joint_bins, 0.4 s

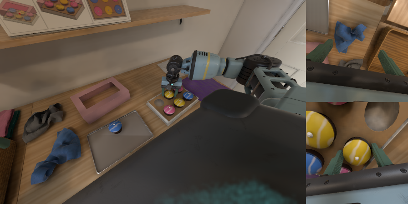R joints 92 67 -83 103 -99 82 -103, 460 -392 40, 1 0 -100, 65 76 1, 68. L joints 126 57 -87 114 105 -101 60, 422 270 256, 0 0 -100, -1 100 0, 110. Torso joints 460. Base. Head -35 50. Camera 143 -44 512, 53 -37 -77, -57 -82 0

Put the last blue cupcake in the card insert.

129 128 128 128 129 129 128 194 128 128 128 128 128 128 128 255 128 128 128 128 128 128
